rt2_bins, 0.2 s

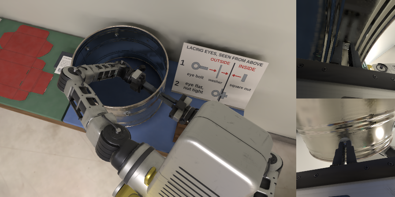R 361 259 206, -7 100 1, -100 -7 -5, 6. L 357 292 205, 7 -100 -1, 6 -1 100, 16. Base. Camera -7 46 1117, 32 25 -91, 64 -77 1

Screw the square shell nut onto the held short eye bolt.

0 128 127 128 120 217 127 255 128 128 128 135 41 128 255 128 128 128
